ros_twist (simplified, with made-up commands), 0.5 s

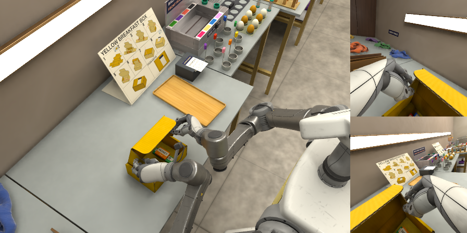R 588 -62 961, 69 35 -63, 50 -86 6, 3, tips 17 41 134, 26 64 137, 7 57 136, -11 47 60. L 588 128 961, 71 -31 -63, -44 -89 -6, 2, tips 17 -42 134, 26 -63 136, 7 -57 135, -11 -47 60. Base. Camera 130 511 1969, 38 -49 -78, -79 -62 0

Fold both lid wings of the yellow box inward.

right_twist: {linear: {x: -0.041, y: -0.002, z: -0.076}, angular: {x: -0.02, y: -0.30, z: 0.10}}
right_gripper: {position: 0.000}
right_thumb: {thumb_x: 0.000, thumb_y: 0.000, thumb_z: 0.000}
right_index: {index_x: 0.000, index_y: 0.000, index_z: 0.000}
right_middle: {middle_x: 0.001, middle_y: -0.001, middle_z: -0.002}
right_ring: {ring_x: 0.000, ring_y: 0.000, ring_z: 0.000}
left_twist: {linear: {x: -0.041, y: 0.002, z: -0.076}, angular: {x: -0.03, y: -0.30, z: 0.11}}
left_gripper: {position: 0.000}
left_thumb: {thumb_x: 0.000, thumb_y: 0.000, thumb_z: 0.000}
left_index: {index_x: 0.000, index_y: 0.000, index_z: 0.000}
left_middle: {middle_x: 0.000, middle_y: -0.001, middle_z: 0.002}
left_ring: {ring_x: 0.000, ring_y: 0.000, ring_z: 0.000}
cmd_vel: {linear: {x: 0.000, y: 0.000}, angular: {z: 0.000}}
